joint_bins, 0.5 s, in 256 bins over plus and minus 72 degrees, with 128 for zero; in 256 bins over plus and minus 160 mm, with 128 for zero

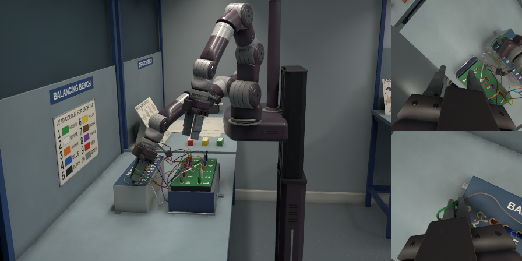R joints -56 92 -6 24 -15 43 29, 474 363 147, 40 28 -87, 59 -81 1, 11. L joints 58 -12 32 117 12 30 -33, 247 445 338, 21 14 -97, 58 -82 1, 50. Torso joints 862. Base. Camera 72 1825 696, 11 -96 -24, -99 -11 -2

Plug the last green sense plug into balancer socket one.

129 95 153 158 114 110 152 0 128 128 128 128 128 128 128 136 128 128 128 128
